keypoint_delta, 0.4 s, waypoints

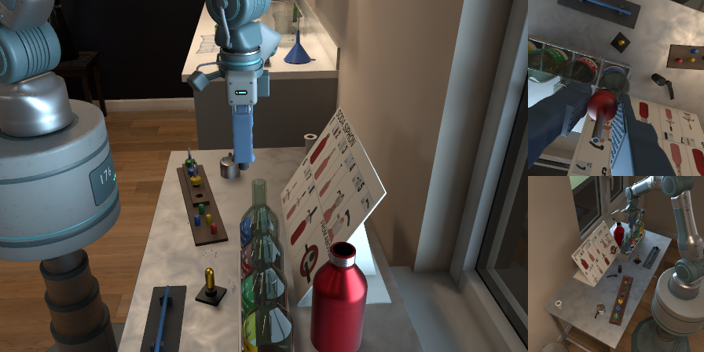R -40 368 742, -1 100 2, -5 -2 100, 28. Base. Camera 707, -1 50 87, 100 1 0

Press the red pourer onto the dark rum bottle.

R529515438499499526502500471 B500500500
